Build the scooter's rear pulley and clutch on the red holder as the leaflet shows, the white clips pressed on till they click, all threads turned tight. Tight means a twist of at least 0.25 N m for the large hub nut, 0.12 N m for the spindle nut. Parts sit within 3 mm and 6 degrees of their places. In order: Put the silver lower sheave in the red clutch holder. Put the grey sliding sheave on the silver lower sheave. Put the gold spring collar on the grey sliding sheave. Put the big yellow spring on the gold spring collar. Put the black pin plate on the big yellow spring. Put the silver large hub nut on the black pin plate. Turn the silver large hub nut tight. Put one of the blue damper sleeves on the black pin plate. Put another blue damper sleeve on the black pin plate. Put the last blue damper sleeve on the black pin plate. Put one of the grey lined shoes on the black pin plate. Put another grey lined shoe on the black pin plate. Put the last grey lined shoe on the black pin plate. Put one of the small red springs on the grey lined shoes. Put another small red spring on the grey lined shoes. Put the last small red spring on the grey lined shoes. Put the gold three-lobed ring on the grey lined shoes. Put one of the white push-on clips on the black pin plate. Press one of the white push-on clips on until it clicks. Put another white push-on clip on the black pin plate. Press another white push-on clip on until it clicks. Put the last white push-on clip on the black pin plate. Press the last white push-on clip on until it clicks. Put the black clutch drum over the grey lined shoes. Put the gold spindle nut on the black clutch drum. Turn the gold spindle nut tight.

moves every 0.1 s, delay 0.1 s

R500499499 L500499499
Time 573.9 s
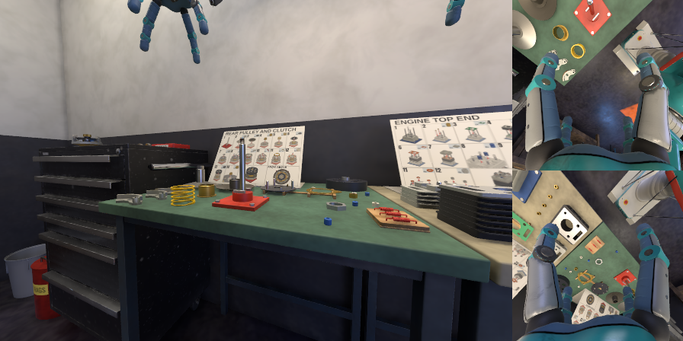C503 R569444302500600499405500531126t500427623i572500623m500572623r428500623e591411237 L458439336500600500595500468126t500573623i573500623m500427623r427500623e413412286 E519503

R499497499 L500497499
R499492498e502497501 L500492498e496501506
R499486498e504492501 L499486498e493499510
R500482498e504487501 L498482498e493493509
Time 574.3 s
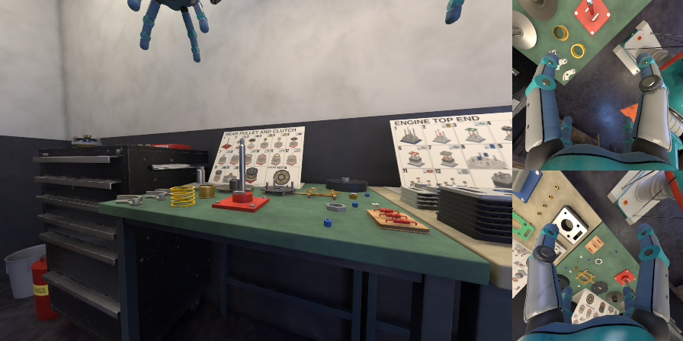C503 R569444302500600499405500531126t500427623i572500623m500572623r428500623e591412237 L458438336500600500595500468126t500573623i573500623m500427623r427500623e413414287 E519503

R500479499e502484501 L500479498e496489508
R500474499501500500500e500482502 L500474499e499487507
R499472499e499482502 L500472499501500500500e502486506
R499475499e499483502 L500475499e501486505
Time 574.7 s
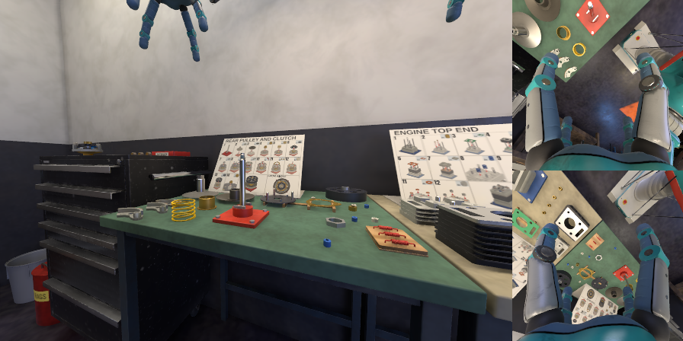C503 R569443302500600500405500531126t500427623i572500623m500572623r428500623e592414238 L457437336500600501595500469126t500573623i573500623m500427623r427500623e411418290 E519503

R500478499e499482502 L500478499e500485504
R500479499e500482501 L500479499e500484503
R500479499e500482501 L500479499e500483502
R500479499e500482501 L499479499e501482501
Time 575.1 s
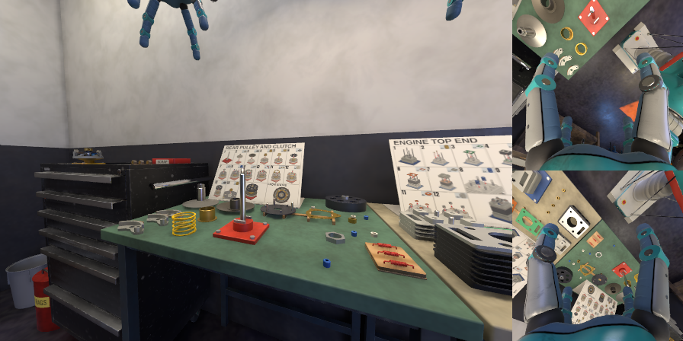C503 R569443302500600500405500531126t500427623i572500623m500572623r428500623e592416239 L458437336500600501595500469126t500573623i573500623m500427623r427500623e412421292 E519503

R499480499e500483501 L499480500e501482500
R499481499e500483501 L500481500e501482500
R500480500e499483501 L500479499e501481500
R500479499e499482501 L500480499e501481499
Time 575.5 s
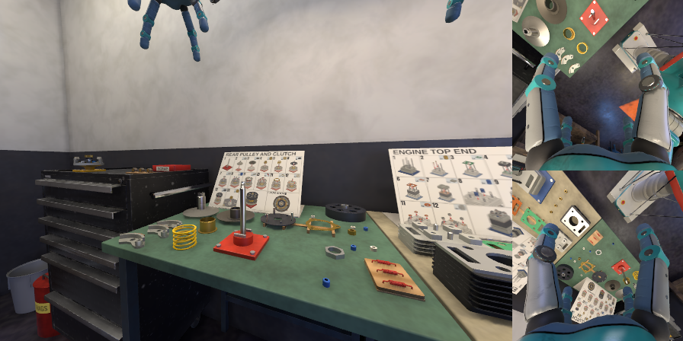C503 R569443302500600500405500531126t500427623i572500623m500572623r428500623e592417239 L458438336500600501595500469126t500573623i573500623m500427623r427500623e412422293 E519503

R500480499e500483502 L500480499e501481499
R500481499e501483502 L500481499e501481500
R500481500e500483502 L500480499e501481500
R499481499e500483502 L500481500e501481500
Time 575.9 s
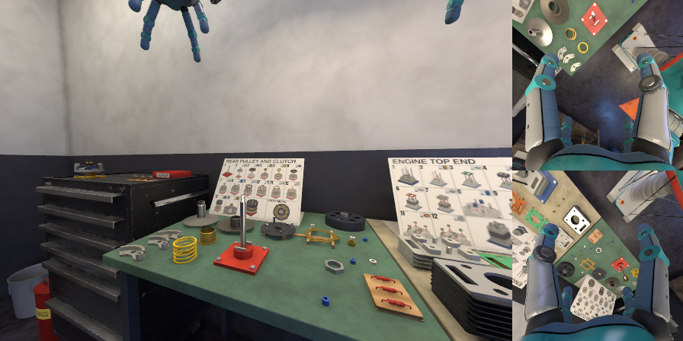C503 R569444303500600500405500531126t500427623i572500623m500572623r428500623e591418240 L458438336500600501595500469126t500573623i573500623m500427623r427500623e413422292 E519503

R499480499499500500500e500483502 L500480500e501481500
R500478499e500482502 L500478499499500500500e501480500
R500478500e501482502 L499477499e501479499
R500480499e503483501 L500480499e499480499
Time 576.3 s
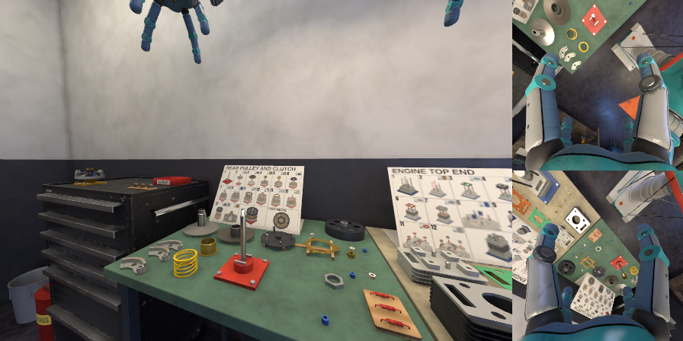C503 R569444303500600499405500531126t500427623i572500623m500572623r428500623e591420241 L458439336500600500595500469126t500573623i573500623m500427623r427500623e414423292 E519503

R500485499e505484500 L500486499e496482500
R500490499e505490501 L500491500e496487500
R500495500e503498502 L499495500
hold
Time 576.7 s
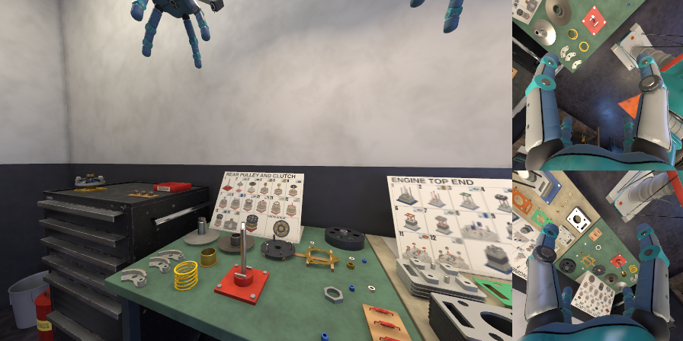C503 R569446303500600499405501531126t500427623i572500623m500572623r428500623e593421241 L458441337500600500595500468126t500573623i573500623m500427623r427500623e413422292 E519503

hold
hold
hold
hold
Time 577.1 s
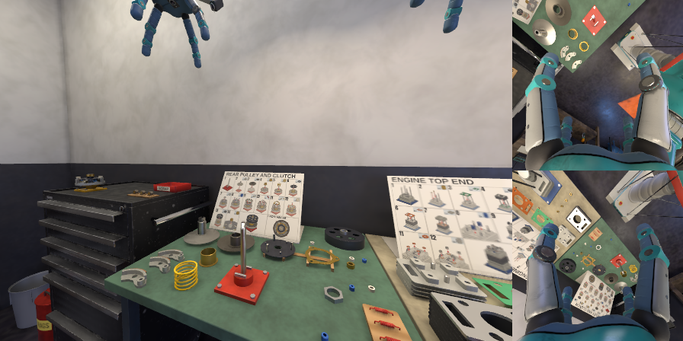C503 R570446303500600499405500531126t500427623i572500623m500572623r428500623e593421242 L458441337500600500595500469126t500573623i573500623m500427623r427500623e413422292 E519503

B500500505
B500500515
B500500527
R498498498 B500501537
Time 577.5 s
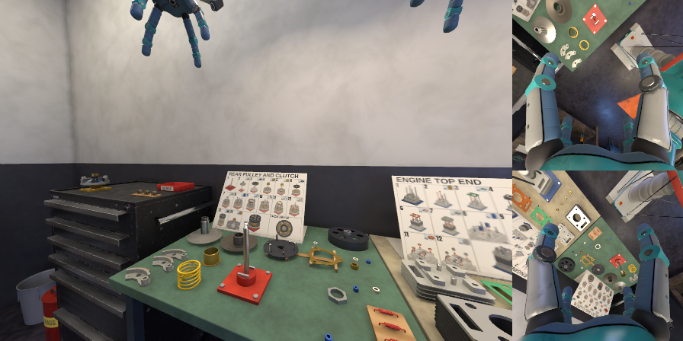C503 R570446303500600499405500531126t500427623i572500623m500572623r428500623e593421240 L458441337500600500595500468126t500573623i573500623m500427623r427500623e413422293 E519503

L498498498 B500502545
B500504554
R500499501 B500505561
R499499501 L499499500 B500507567
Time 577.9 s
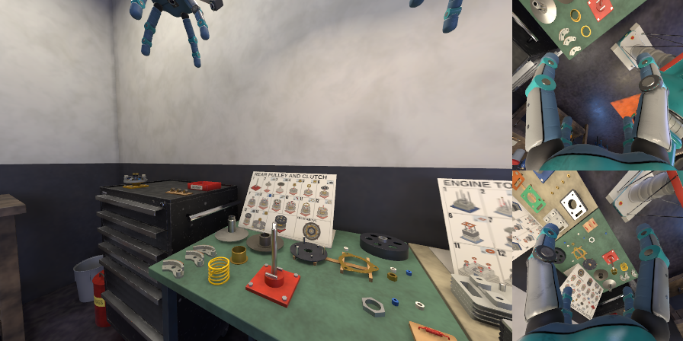C503 R569446303500600499405500531126t500427623i572500623m500572623r428500623e593421240 L458441337500600500595500469126t500573623i573500623m500427623r427500623e414422294 E519503

B500509571
L499499500 B500511574
B501514576
R499499500 B502516578
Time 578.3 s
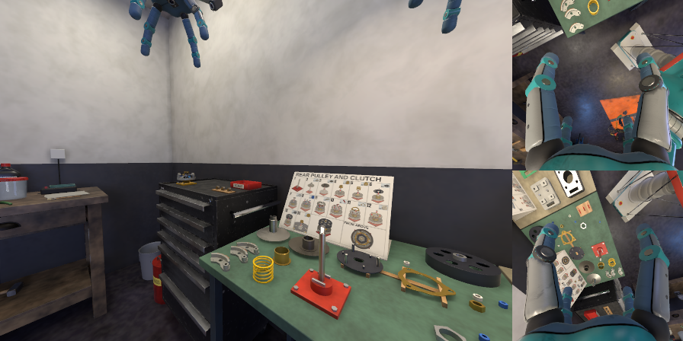C503 R569446304500600499405500531126t500427623i572500623m500572623r428500623e593421239 L457441337500600500595500469126t500573623i573500623m500427623r427500623e415422295 E519503

L499499500 B502519576
B503521572
B504524567
B504526559
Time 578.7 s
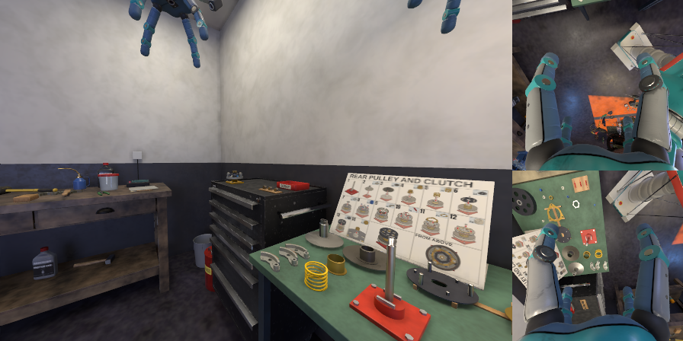C503 R569446304500600499405500531126t500427623i572500623m500572623r428500623e593421239 L457441337500600500595500469126t500573623i573500623m500427623r427500623e415422295 E519503

B503528547
B502530542
R501498498 L501498499 B502532539
B502533531
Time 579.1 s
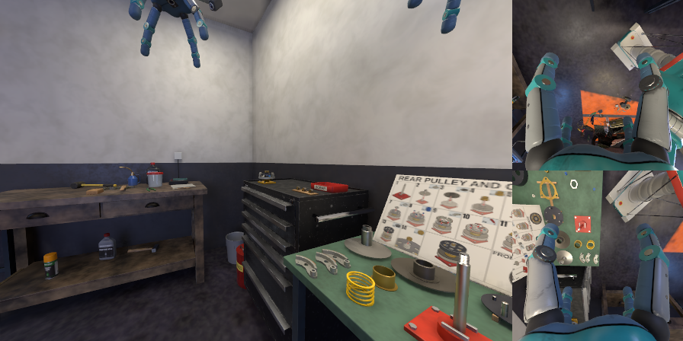C503 R569446304500600499405500531126t500427623i572500623m500572623r428500623e593421241 L457441337500600500595500468126t500573623i573500623m500427623r427500623e413422294 E519503

B501535519
B500536508
R502498496 L502497496 B502536505
B510536504
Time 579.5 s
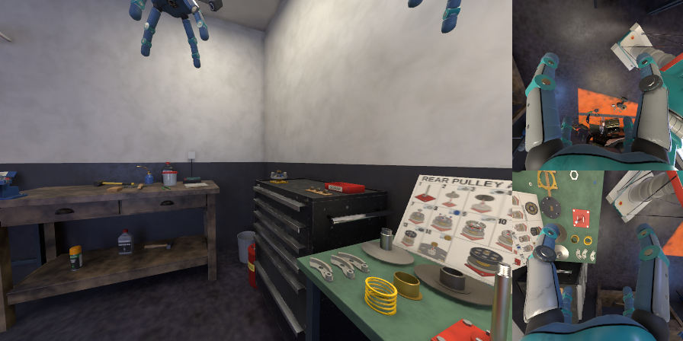C503 R569446303500600499405500531126t500427623i572500623m500572623r428500623e592421241 L458441337500600500595500468126t500573623i573500623m500427623r427500623e413422292 E519503

B521537491
L502502507 B532536482
B542535479
R503500501 B550534479
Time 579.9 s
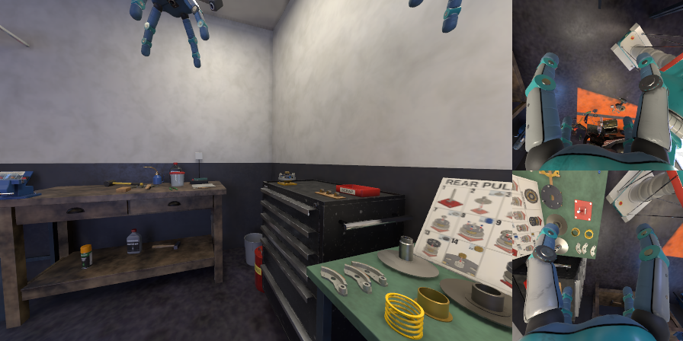C503 R569446303500600499405501531126t500427623i572500623m500572623r428500623e592421240 L458441337500600500595500468126t500573623i573500623m500427623r427500623e412422290 E519503

B556533478
B561532478
B564531477
L502499501 B565529477
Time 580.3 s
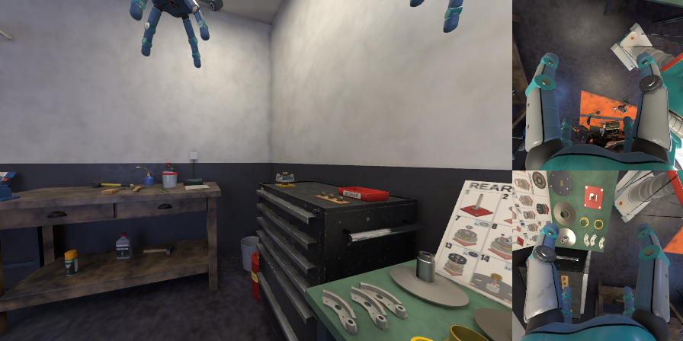C503 R569446303500600499405501531126t500427623i572500623m500572623r428500623e592421239 L458441337500600500595500468126t500573623i573500623m500427623r427500623e412422289 E519503

B563528477
B558527477
B551527477
B543526477
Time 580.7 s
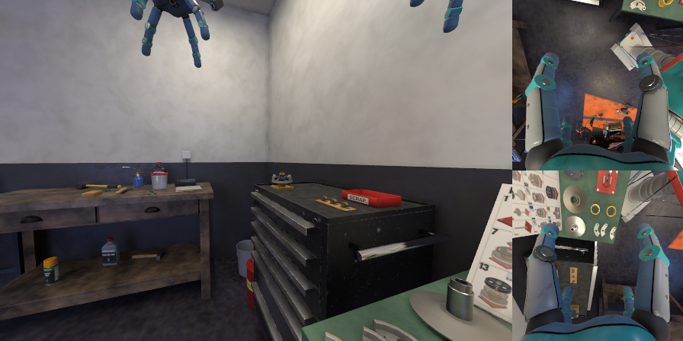C503 R569446303500600499405501531126t500427623i572500623m500572623r428500623e592421239 L458441337500600500595500469126t500573623i573500623m500427623r427500623e412422289 E519503

B534526477
B522525476
B510525476
hold
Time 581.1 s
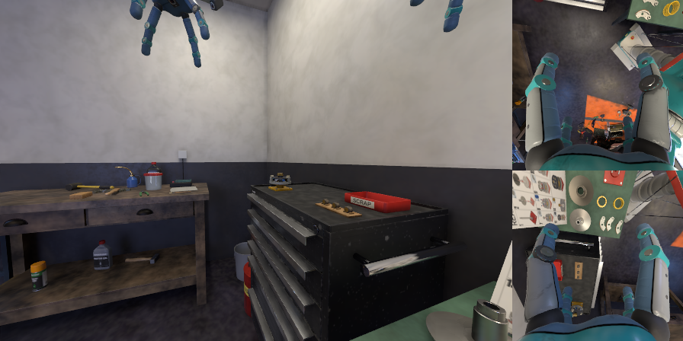C503 R569446303500600499405501531126t500427623i572500623m500572623r428500623e593421241 L458441337500600500595500469126t500573623i573500623m500427623r427500623e412422290 E519503

hold
hold
hold
hold
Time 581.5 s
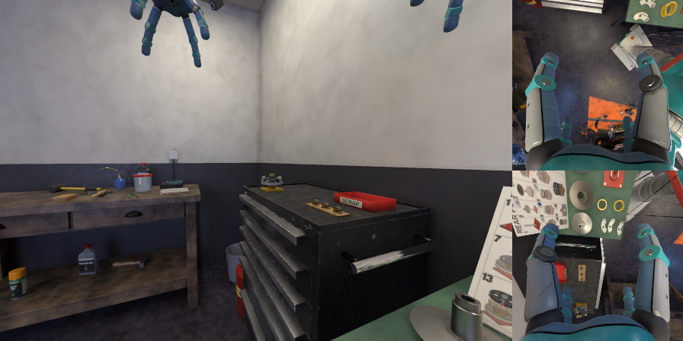C503 R569446303500600499405500531126t500427623i572500623m500572623r428500623e593421242 L458441337500600500595500469126t500573623i573500623m500427623r427500623e413422292 E519503

hold
hold
hold
hold
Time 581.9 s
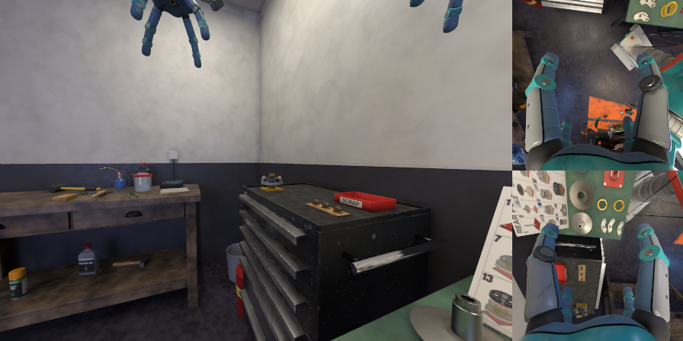C503 R569446303500600499405501531126t500427623i572500623m500572623r428500623e593421242 L458441337500600500595500469126t500573623i573500623m500427623r427500623e413422292 E519503

B500500500
B500500496
B499500487
B499500476
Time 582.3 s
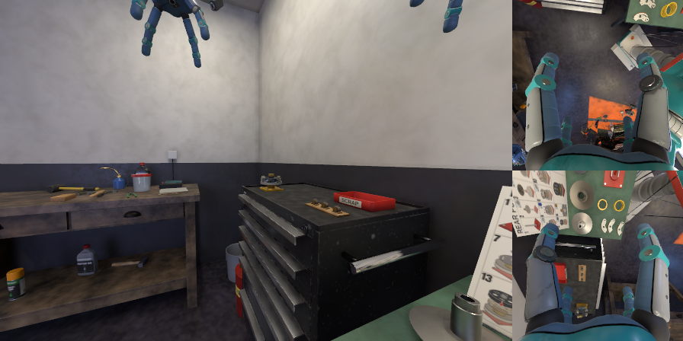C503 R569446303500600499405501531126t500427623i572500623m500572623r428500623e593421242 L458441337500600500595500469126t500573623i573500623m500427623r427500623e412422291 E519503

L501498497 B500499466
R501499498 B500498457
B500497448
L501499501 B500495441
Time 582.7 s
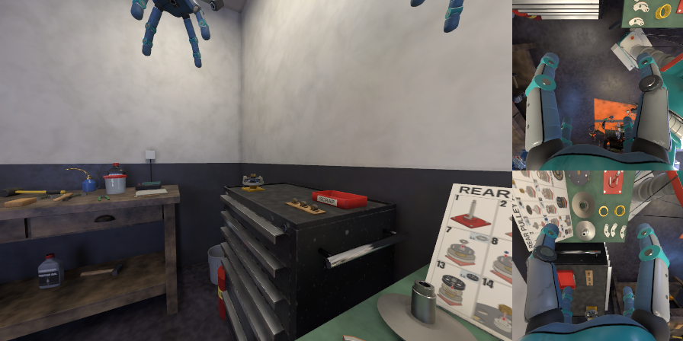C503 R570446303500600499405501531126t500427623i572500623m500572623r428500623e593421244 L458441337500600500595500468126t500573623i573500623m500427623r427500623e412422291 E519503

B500493434
R501499499 L501499500 B501491429
B501489425
B501487423
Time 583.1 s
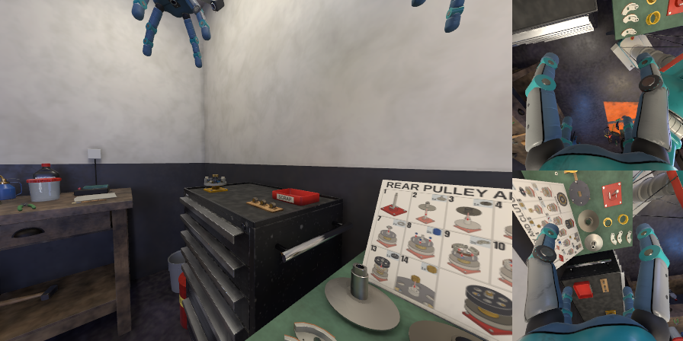C503 R570446303500600499405501531126t500427623i572500623m500572623r428500623e593421244 L458441337500600500595500468126t500573623i573500623m500427623r427500623e411422290 E519503

B500485424
B500482428
B499479431
R500498500 B499476435
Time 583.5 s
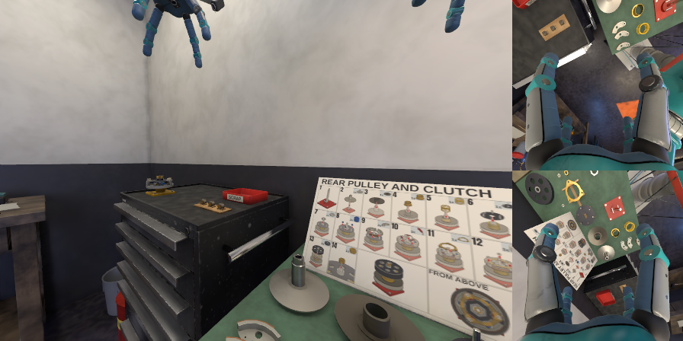C503 R570446303500600499405501531126t500427623i572500623m500572623r428500623e593421244 L458441337500600500595500469126t500573623i573500623m500427623r427500623e411422290 E519503

B498473439
B498471444
B498469450
R500499500 B497466459
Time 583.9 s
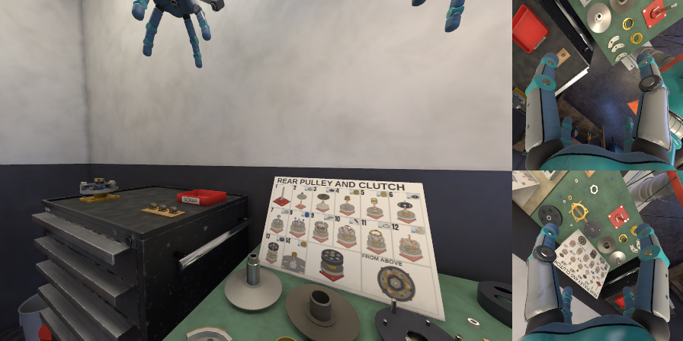C503 R570446303500600499405500531126t500427623i572500623m500572623r428500623e593421244 L458441337500600500595500469126t500573623i573500623m500427623r427500623e412422290 E519503

B497464470
B496463475
L499498497 B496461484
hold
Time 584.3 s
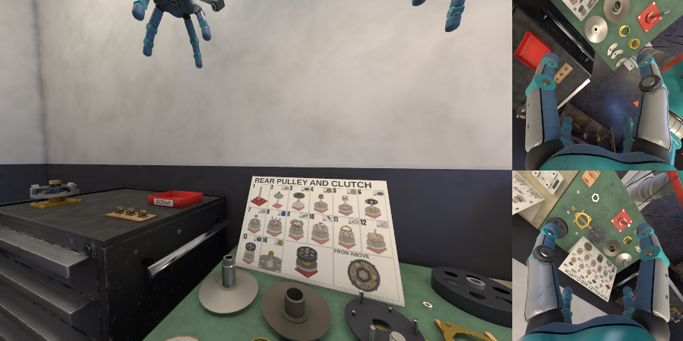C503 R570446303500600499405500531126t500427623i572500623m500572623r428500623e593421241 L458441337500600500595500469126t500573623i573500623m500427623r427500623e413422292 E519503

R499498499
hold
L499499499
hold
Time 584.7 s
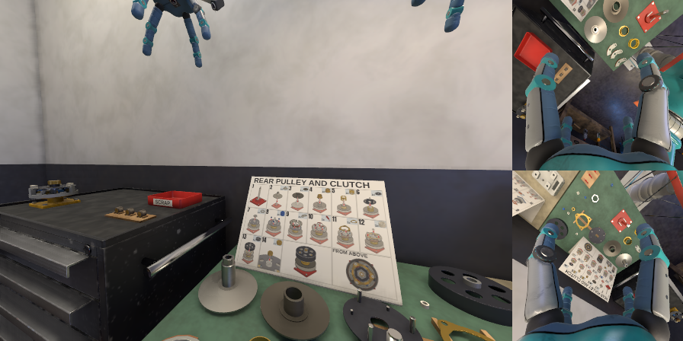C503 R570446303500600499405500531126t500427623i572500623m500572623r428500623e593421242 L458441337500600500595500468126t500573623i573500623m500427623r427500623e413422292 E519503

hold
hold
hold
hold
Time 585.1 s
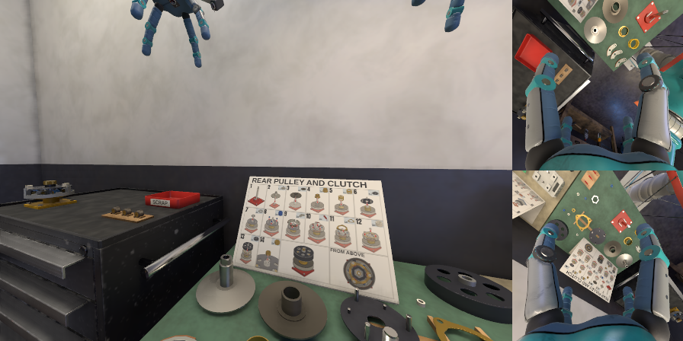C503 R570446303500600499405501531126t500427623i572500623m500572623r428500623e593421241 L458441337500600500595500469126t500573623i573500623m500427623r427500623e413422292 E519503

hold
B500500500 E499501
E488514
E466542
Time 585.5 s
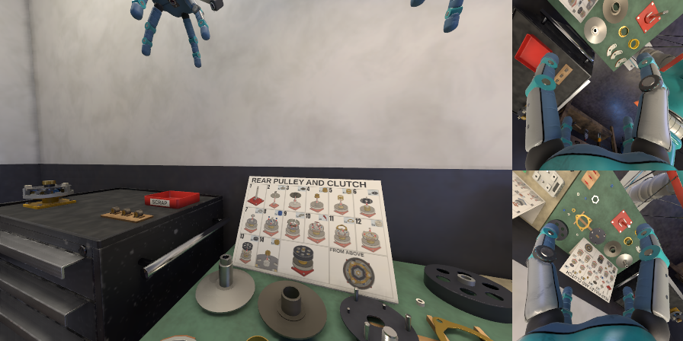C503 R570446303500600499405501531126t500427623i572500623m500572623r428500623e593421242 L458441337500600500595500469126t500573623i573500623m500427623r427500623e413422292 E519504

E438575
L498498498 E418600
R499498499 E411608
E422595
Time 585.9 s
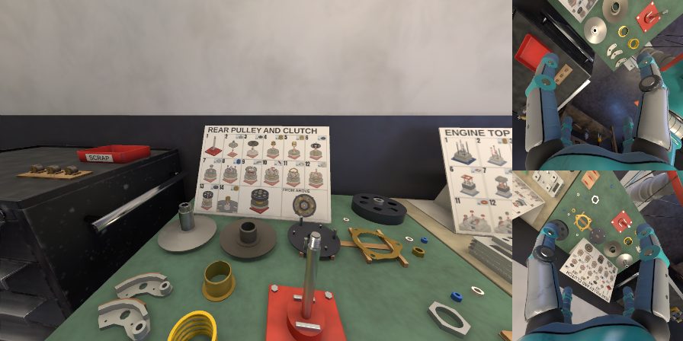C521 R548439318500600499400501505126t500427623i572500623m500572623r428500623e587414265 L431433322500600500600500494126t500573623i573500623m500427623r427500623e399415267 E504522

E448564
hold
hold
hold
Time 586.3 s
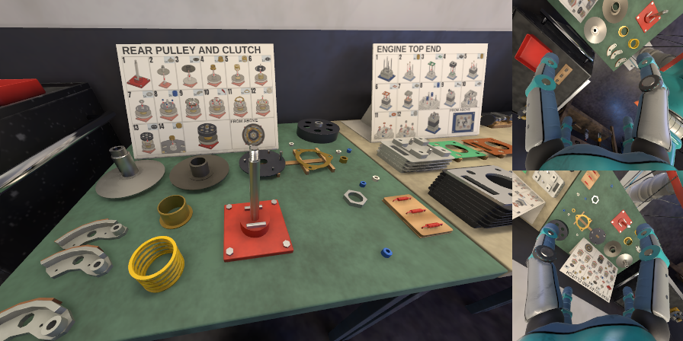C537 R526433328501600499401501483126t500427623i572500623m500572623r428500623e576407285 L411427305500600500599500517126t500573623i573500623m500427623r427500623e393409245 E491538

hold
R500499499
hold
Rt500502500i498500500m500498500r502500500 L500499499t500497500i497500500m500503500r503500500
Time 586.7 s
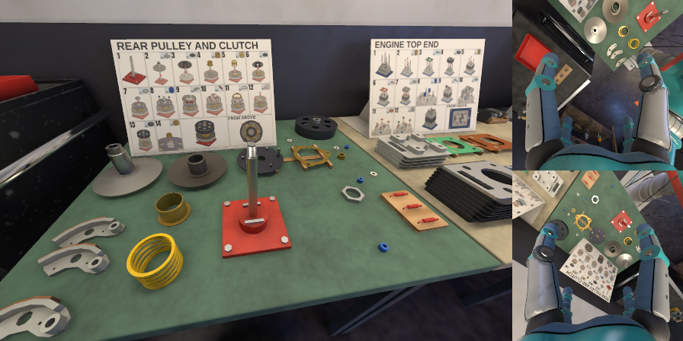C538 R525432329501600499402500482126t500427623i572500623m500572623r428500623e575407286 L411427305500600500598500517126t500573623i573500623m500427623r427500623e393408244 E491538

R501507501500499500500t500505500i495500500m500495500r505500500 L501507500500499500500t500489500i489500500m500511500r511500500
R502517503500497500500 L502518502500498500500t500488500i488500500m500512500r512500500e495500495
R503530507500495500500t500504500i496500500m500496500r504500500 L504532506500497500500t500490500i489500500m500511500r511500500e492503495
R504541509500493500500t500509502i486500503m500486503r514500503 L506543508500496500500t500493500i489500500m500511500r511500500e489509499
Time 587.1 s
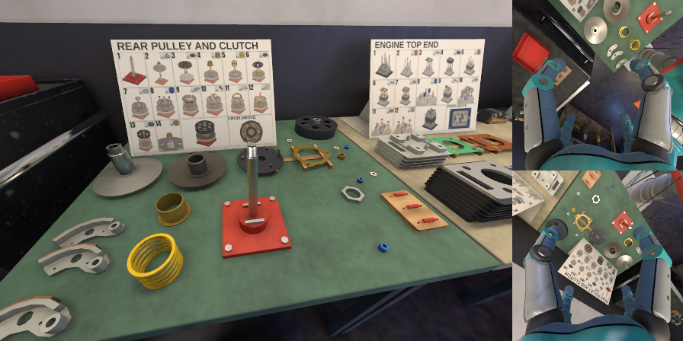C538 R526438330501600499402501479122t500432623i568500624m500568624r432500624e577409287 L412433306500600500598500519110t500562623i562500624m500438624r438500624e391409244 E491538

R505548511500490500500t500500499i499500500m500499500r501500500 L505550509500495500500t500494500i489500500m500511500r511500500e488513503
R505550511500488500500t500509502i485500502m500485502r515500502 L505553510500493499500t500495500i489500500m500511500r511500500e489514505
R505550510501487500500t500497499i505500498m500505498r495500498 L506553509500492499500t500495500i489500500m500511500r511500500
R505550510501487501500 L506552509500492500500t500494500i489500500m500511500r511500500
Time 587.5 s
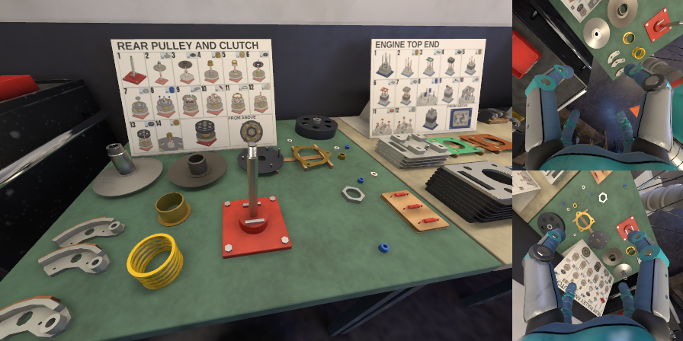C538 R528460335501600499407501464106t500438624i558500625m500558625r442500625e584415292 L414455311500600500596500528091t500555624i550500623m500450623r450500623e387413244 E491538

R505550511500486501500 L506551510501492500500t500492500i489500500m500511500r511500500
R505550511500486500500 L506552510501492500500t500491500i488500500m500512500r512500500
R505551511501485500500 L506553509500492500500t500491500i488500500m500512500r512500500
R505551511501485500500 L506552509500492500500t500491500i494500500m500506500r506500500
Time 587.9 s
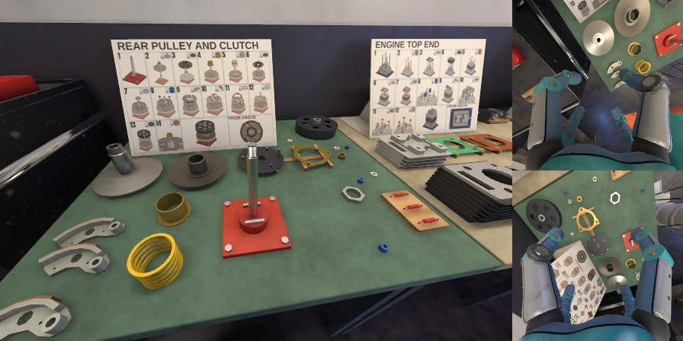C538 R530482340501600500416500445117t500434623i565500623m500565623r435500623e588425297 L416479316500600500592500540069t500545624i537500624m500463624r463500624e385420250 E491538

R505550511500486500500 L506552509500491500500t500488500i494500500m500506500r506500500
R505550510500486500500 L506552509500491500500t500488500
R505550511501487500500 L505552509501492500500t500491497i484500495m500516495r516500495e506519519
R504549510501489500500e497524510 L505551509501492500500t500497500i498500500m500502500r502500500e508520520
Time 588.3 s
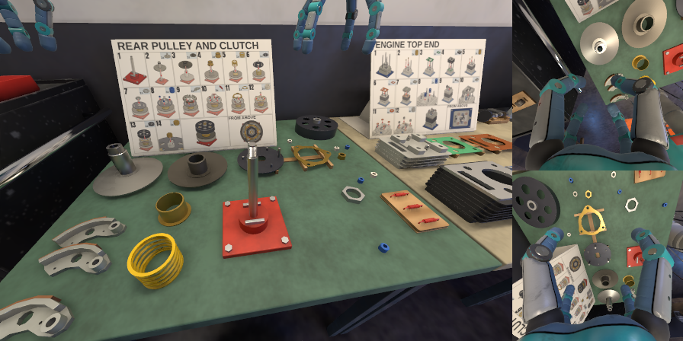C538 R532505345500600500430500428118t500434623i565500623m500565623r435500623e589437303 L419503320500600499586500551049t500532624i530500624m500470624r470500624e385428258 E491538

R504545509500491500500e495523509 L506551509500493500500t500498500i501500500m500499500r499500500e509523521
R504539509500492500500e496522507 L506551510500494499500e510526521
R503531507500494500500 L505548508501495500500
R502521504 L505541507501495500500
